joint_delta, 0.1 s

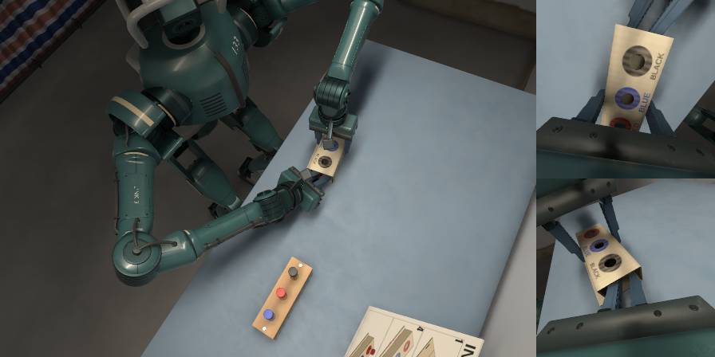R joints 97 47 -118 118 122 -10 137, 414 -12 17, 17 85 -50, 98 -19 2, 14. L joints 117 26 -115 114 -75 69 2, 388 75 34, 4 0 -100, -98 -21 -4, 66. Torso joints 244. Base. Camera 638 -380 907, -35 28 -89, 80 59 -12

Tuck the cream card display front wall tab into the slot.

R504484475487494491509501 L483496489495487487500491 T498 B500500500
